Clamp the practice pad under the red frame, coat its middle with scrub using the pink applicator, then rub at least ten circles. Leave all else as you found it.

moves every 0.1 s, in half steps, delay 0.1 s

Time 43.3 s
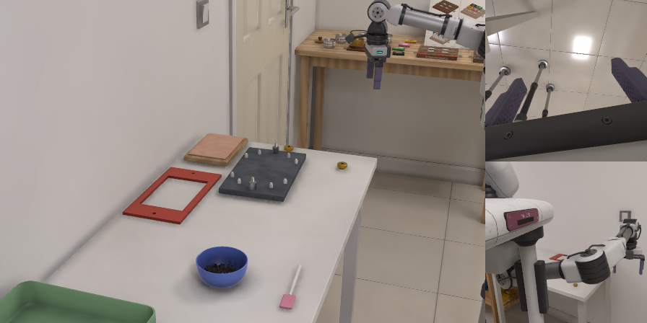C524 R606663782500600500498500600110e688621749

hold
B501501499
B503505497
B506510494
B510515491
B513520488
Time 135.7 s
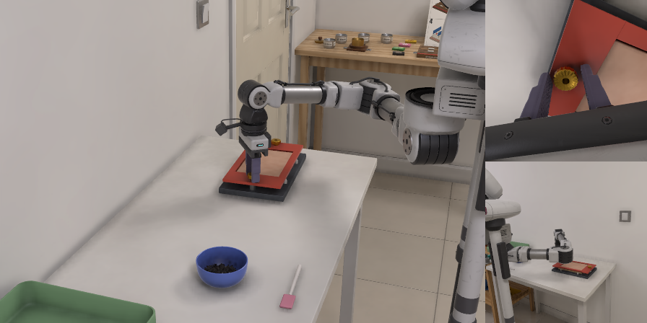C524 R508692664500600500460500592038e591647699

R500500500500384500500e497496499
R500500500500384500500
R500500500500382500500
R500500500500382500500e500496500
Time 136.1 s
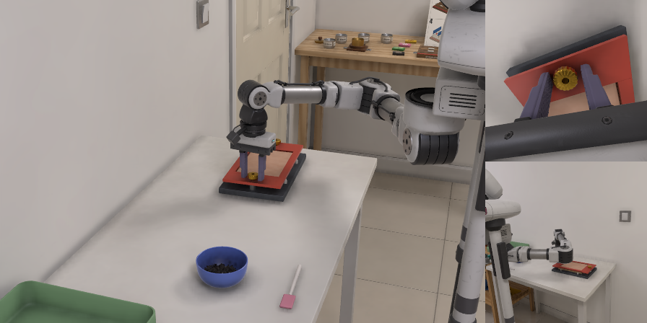C524 R508692664500600500405500531038e591646699

R500500500500384500500
R500498500502384499500
R500500500502382499500e497498499
R500500500500382500500
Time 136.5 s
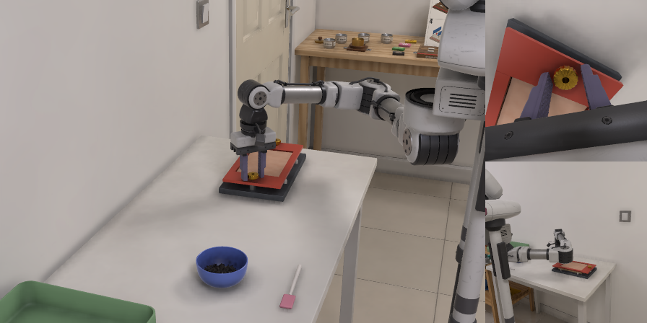C524 R508692664500600500414500449038e591647699

R500500500500384500500e503498501
R500500500500384500500
R500500500500390500462e503498501
R500500500500430500500
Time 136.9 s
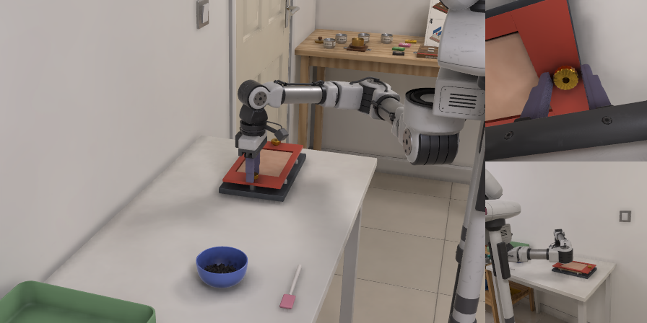C524 R508692664500600500481500402038e591646699

R500500500500472500500
R500500500
hold
hold
R500500500500508500500
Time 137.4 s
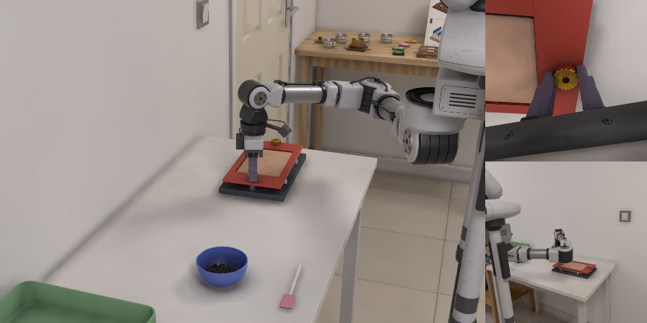C524 R508692664499600500502500400029e591646699

R500500500500548500500
R500500500500590500500e497498499
R500500500500612500500
R500500500500616500500e497498499
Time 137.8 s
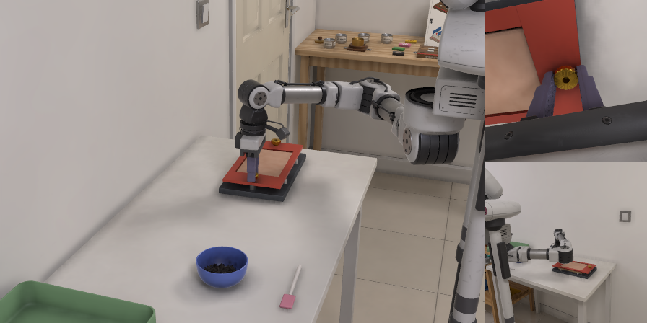C524 R508692664500600500470500405028e591646699

R500500500500618500500
R500500500500618500500e497498499
R500500500500618500500
R500500500498618501500e503498501
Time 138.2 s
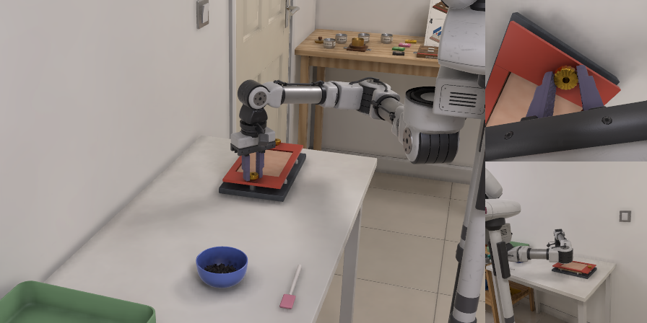C524 R508692664500600500409500459028e591646699

R500500500501616502500
R500500500501616502500
R497500499501618502500e497500499
R497500499499618503500
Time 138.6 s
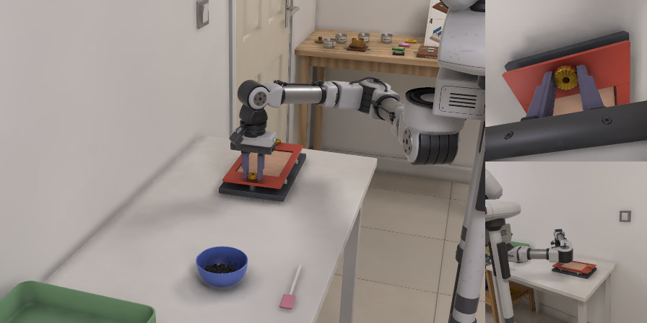C524 R509692664500600500409500541028e591647699

R497500499499618503500e503498501
R498500501499616503500
R498500501501616502500e500498500
R498500501501618502500
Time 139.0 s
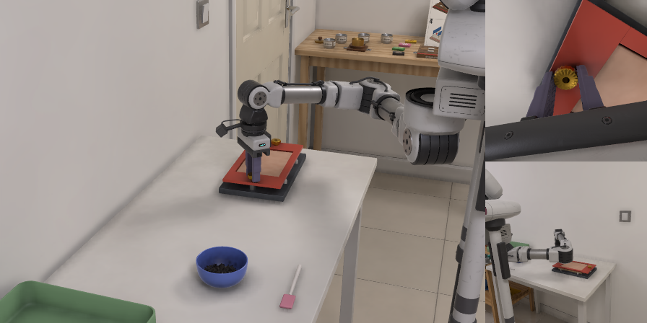C524 R509692664500600500470500595028e591647699

R498500501501618502500e500498500
R498500501501618502500
R498500501501618502500e500496500
R498500501501618502500
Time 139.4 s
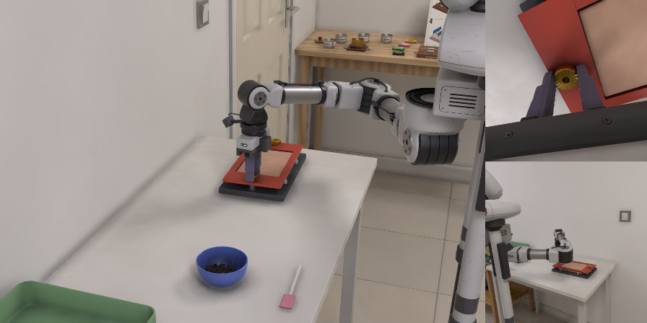C524 R509692664500600500552500585028e591647699

R498500501501616502500e500496500
R498500501500616500500
R498500501500618500500
R498500501501618502500e500502500
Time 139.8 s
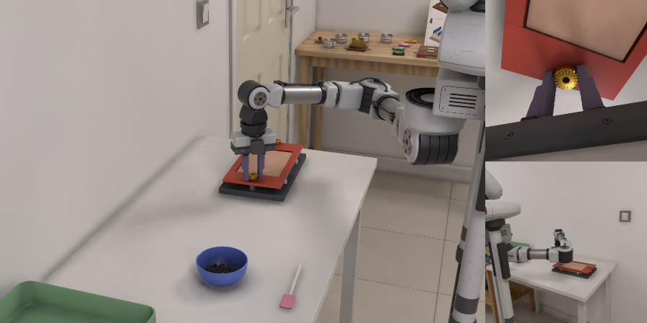C524 R508693664500600500598500518028e591647699

R498500501501618502500
R498500501501610502500e500496500
R498500501501570502500
hold
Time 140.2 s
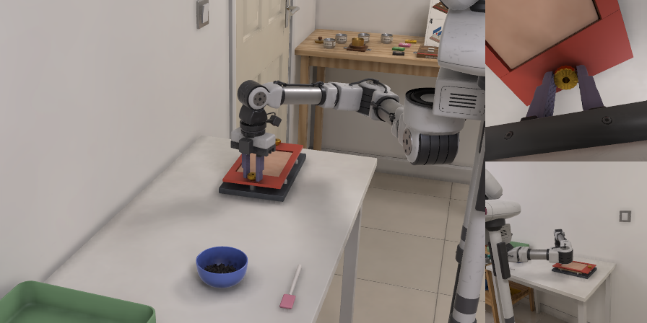C524 R508693664500600500580500439028e591647699

R499500503501504502500
hold
R498500501501500502510
hold
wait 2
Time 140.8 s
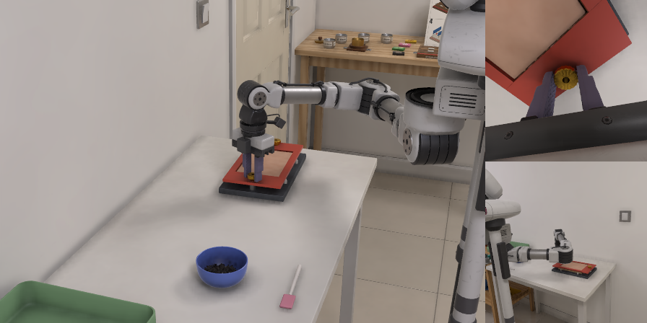C524 R508693664500600500572500430028e591647699

hold
R501500502500500500500
R503500501500492500500
R502500499500454500500
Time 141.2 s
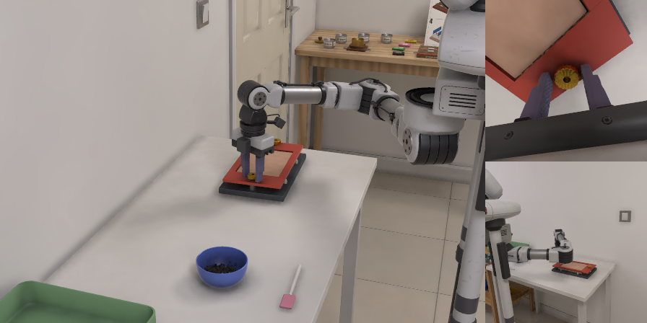C524 R508693664500600500572500430038e591647699

R500500500500414500500e500498500
R500500500500392500500
R500500500500388500500e500496500
R500500500500388500500
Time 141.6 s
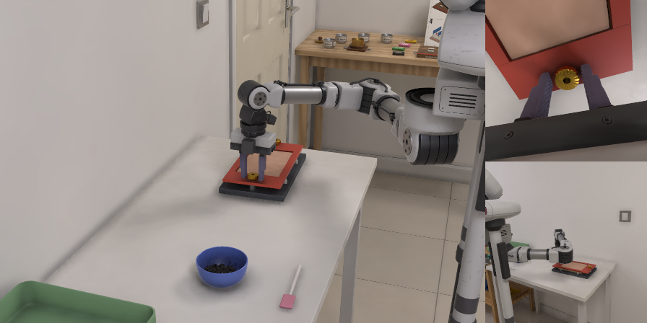C524 R508693664500600500597500475038e591647699

R500500500502388499500
R500500500502388499500e497500499
R500500500500386500500e503494501
R500500500499386498500
